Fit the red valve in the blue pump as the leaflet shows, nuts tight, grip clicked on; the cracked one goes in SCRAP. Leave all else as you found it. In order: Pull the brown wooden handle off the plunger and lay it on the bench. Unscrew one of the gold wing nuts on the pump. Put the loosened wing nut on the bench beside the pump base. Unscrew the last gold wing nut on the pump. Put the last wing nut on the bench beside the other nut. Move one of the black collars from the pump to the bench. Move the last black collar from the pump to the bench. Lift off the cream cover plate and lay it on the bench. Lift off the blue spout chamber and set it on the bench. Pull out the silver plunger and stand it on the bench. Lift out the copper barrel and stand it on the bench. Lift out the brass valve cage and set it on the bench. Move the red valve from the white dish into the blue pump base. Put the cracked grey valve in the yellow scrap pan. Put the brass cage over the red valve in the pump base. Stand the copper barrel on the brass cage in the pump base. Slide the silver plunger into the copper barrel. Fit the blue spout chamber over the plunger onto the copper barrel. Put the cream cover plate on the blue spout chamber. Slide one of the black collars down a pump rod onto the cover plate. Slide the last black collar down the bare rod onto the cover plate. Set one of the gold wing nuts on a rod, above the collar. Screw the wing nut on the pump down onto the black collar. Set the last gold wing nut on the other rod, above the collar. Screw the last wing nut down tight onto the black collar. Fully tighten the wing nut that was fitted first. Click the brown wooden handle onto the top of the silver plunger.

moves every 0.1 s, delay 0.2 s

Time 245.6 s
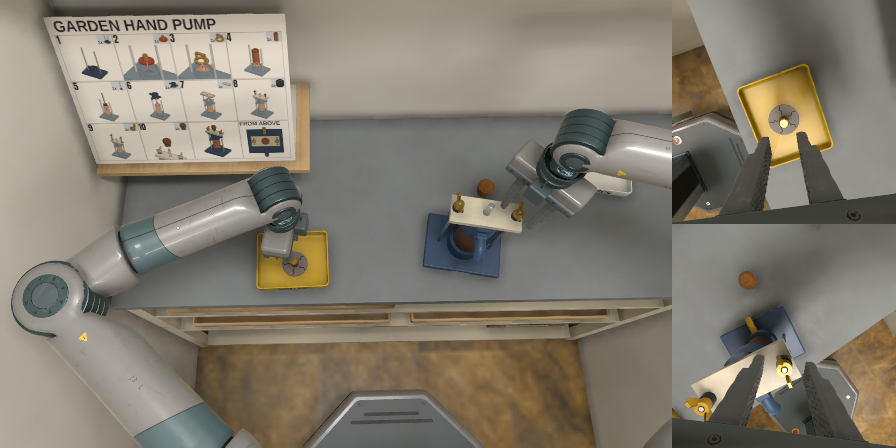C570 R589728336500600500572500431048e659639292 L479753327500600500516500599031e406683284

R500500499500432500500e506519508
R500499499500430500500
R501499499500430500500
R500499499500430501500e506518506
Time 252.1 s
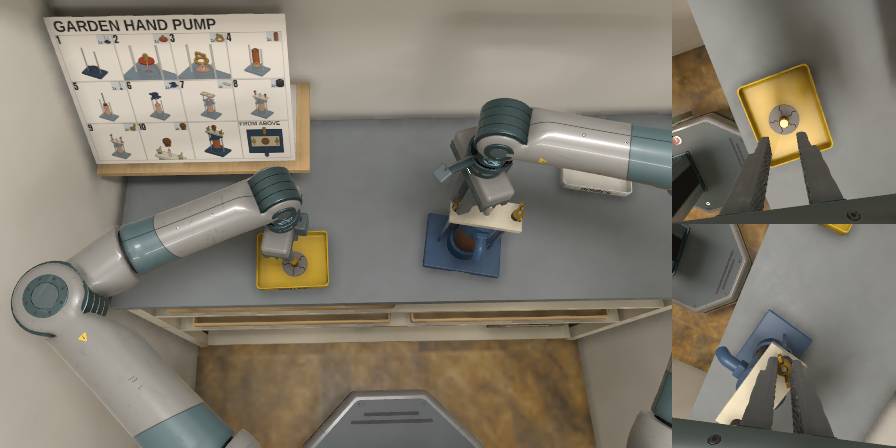C570 R561728340500600500478500598016e641655310 L479753327500600500516500599031e406683284

R500499500500551500500
R500499500500542500500
R501499500501532500500e496491497
R501499500501523500500
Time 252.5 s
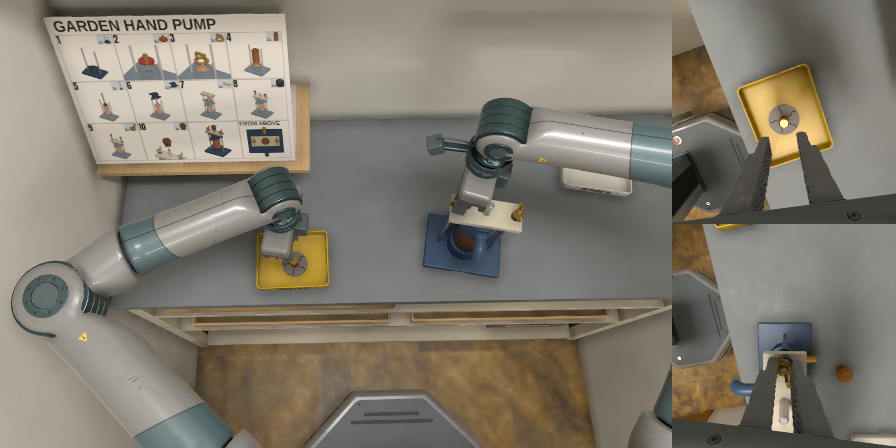C570 R561728340500600499536501593016e640650308 L479753327500600500516500599031e406683284

R501499500501519500500
R501499500501518500500
R501499500501518500500
R501499500501518500500
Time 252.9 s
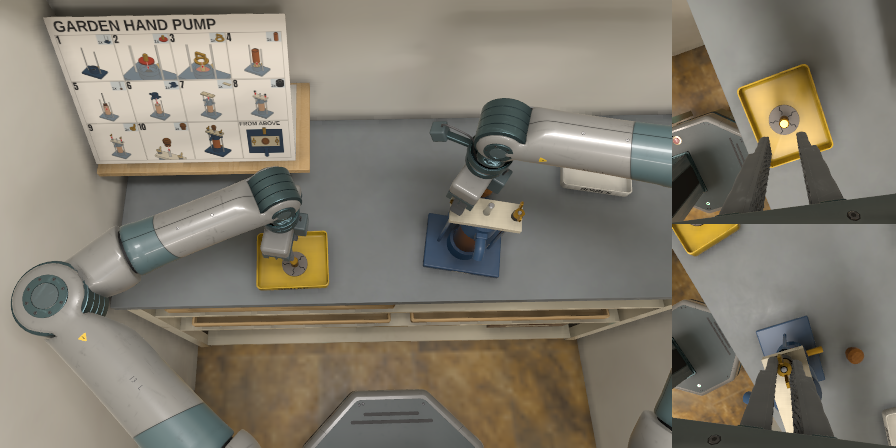C570 R561728340500600499559501581016e639648307 L479753327500600500516500599031e406683284

R501499500501518500500
R501499500500518500500
R501499500500518500500
R501499500500518500500
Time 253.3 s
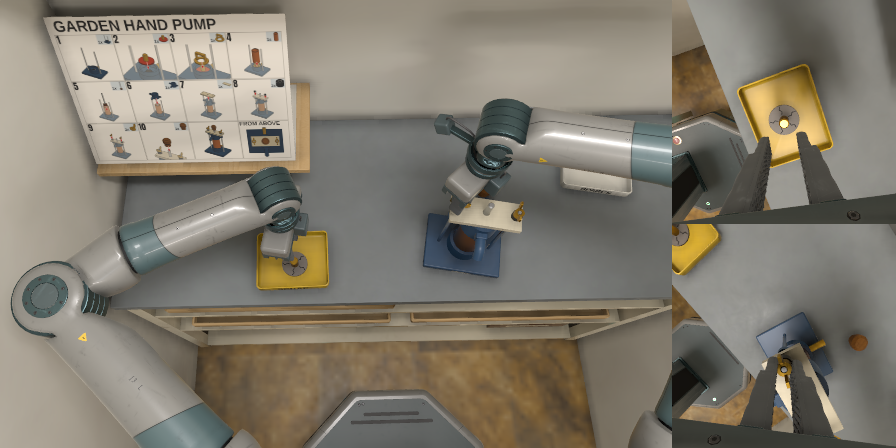C570 R561728340499600500573501568016e639646307 L479753327500600500516500599031e406683284

R501499500501517500500
R501499501501517500500
R501499501501518499500
R501499501501518499500e494493499
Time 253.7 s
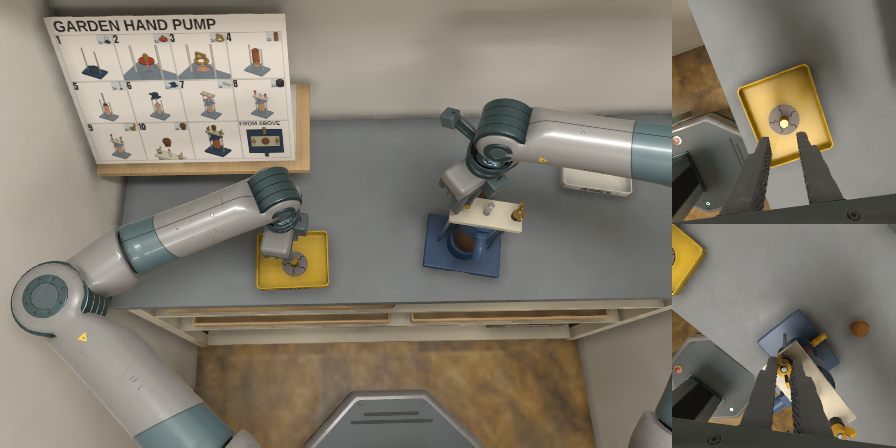C570 R561728340499600499584501554016e638645306 L479753327500600500516500599031e406683284

R501499501500518500500
R501499501500518500500
R501499501500518500500
R501499501501518500500
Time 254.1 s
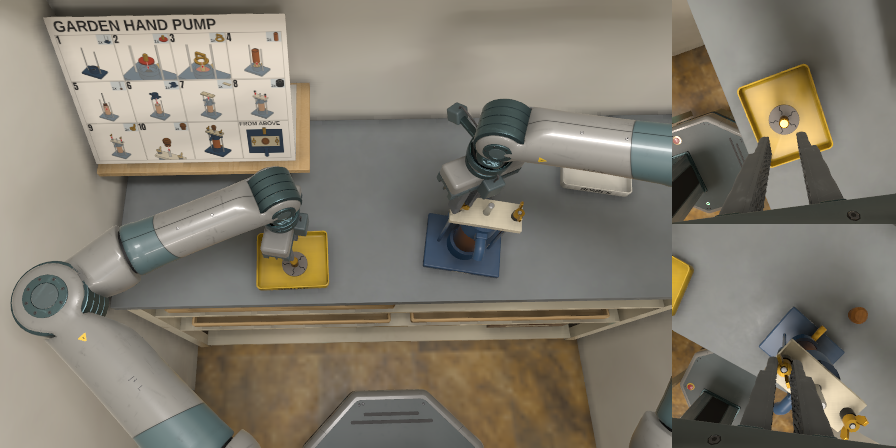C570 R561728340500600499593501538016e638643306 L479753327500600500516500599031e406683284

R501499501501518500500
R501499501501518500500
R501499501501518500500
R501499501501518500500
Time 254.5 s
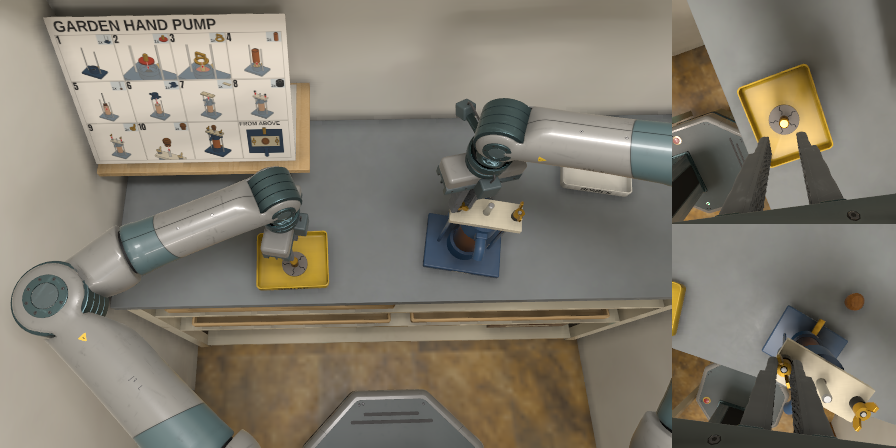C570 R561728340499600499598501520016e637642305 L479753327500600500516500599031e406683284

R501499501501518499500
R501499501501518499500
R501499501501518500500e494492497
R501499501501518500500
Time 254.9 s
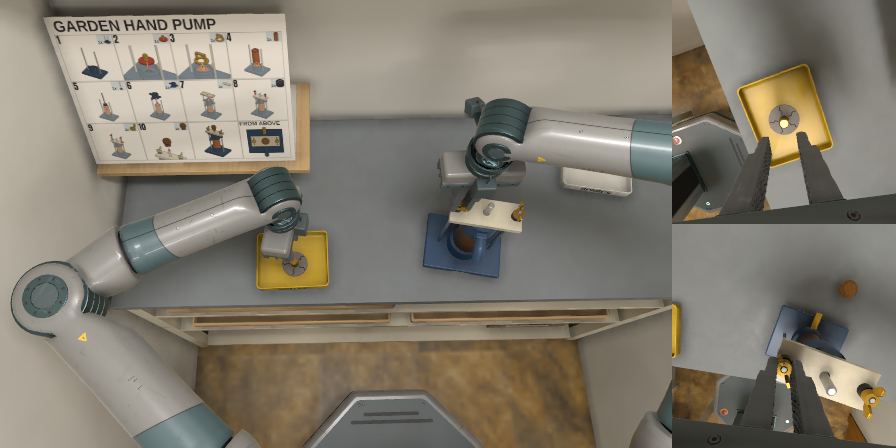C570 R561728340499600499600501502016e636641305 L479753327500600500516500599031e406683284

R501499501501518500500
R501499499500500500500
hold
hold
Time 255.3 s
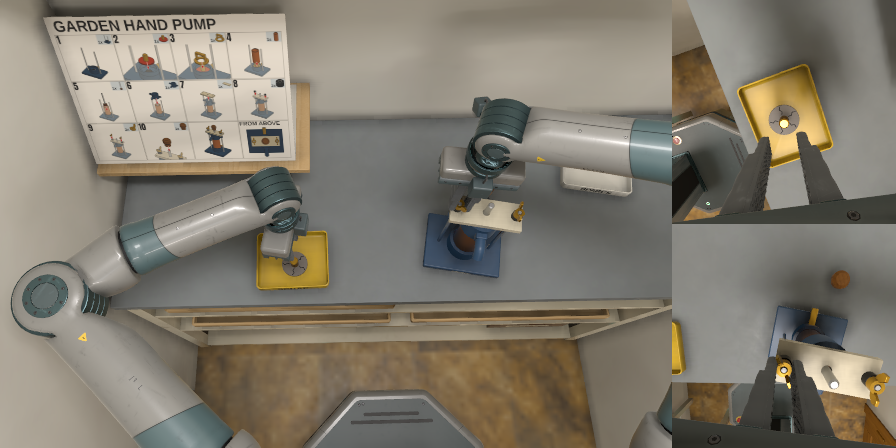C570 R561728340500600500599500488018e635638303 L479753327500600500516500599031e406683284

hold
hold
R501499499500500500518
hold
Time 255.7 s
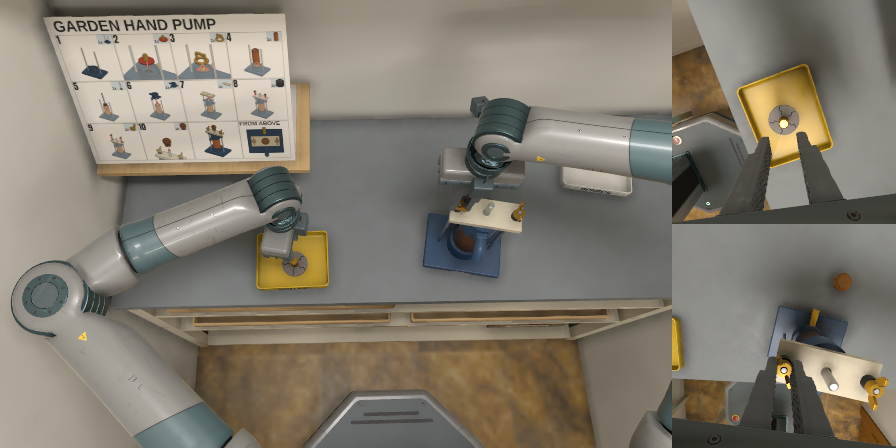C570 R561728340500600500600500493017e635639304 L479753327500600500516500599031e406683284

hold
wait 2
R501498499
R501496499
R501487499
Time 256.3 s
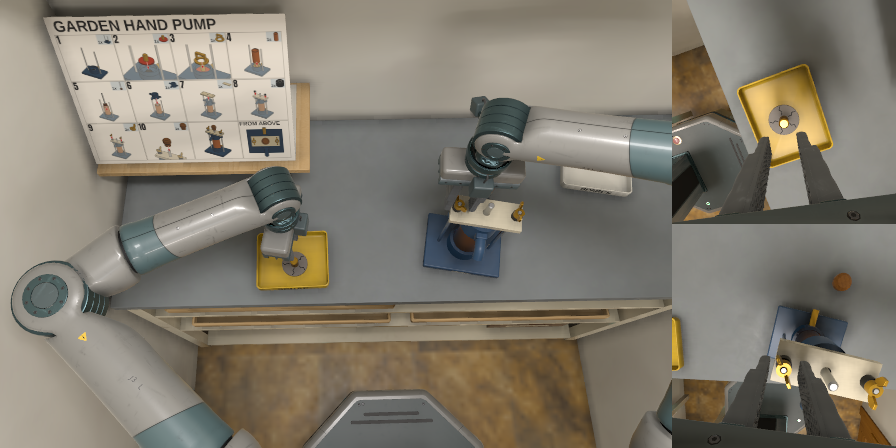C570 R561728340500600499600500493035e635639304 L479753327500600500516500599031e406683284

R501476499
R506468504500498500500
R512465511500495500505
R524475523500490500500
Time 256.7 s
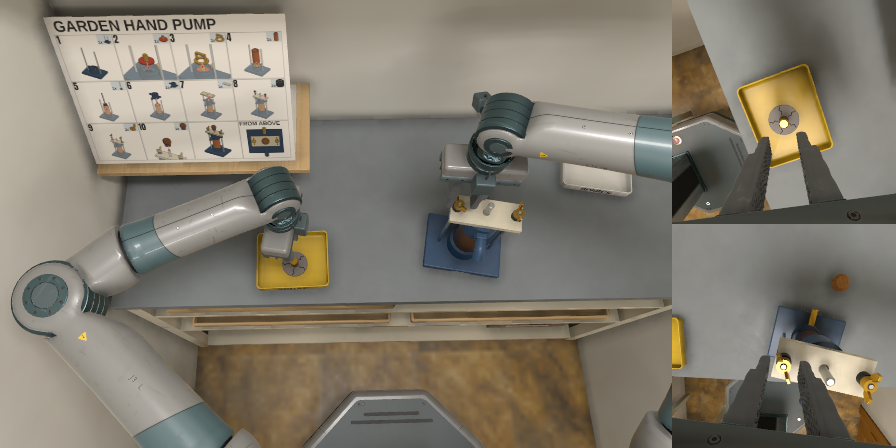C570 R561724340500600500600500493035e636638303 L479753327500600500516500599031e406683284

R534490534500484500505
R538513539500480500500
R537533537500478500504
R532548531501478500500e513537515
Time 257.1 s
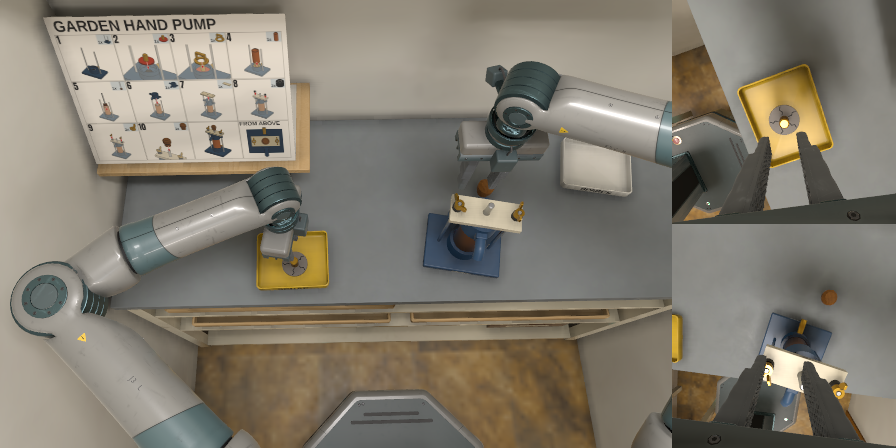C570 R568717348500600499600500504044e639637302 L479753327500600500516500599031e406683284

R527556526501478500504e510538515
R523560522501478500500
R522562521501478500503
R522563521501478500500
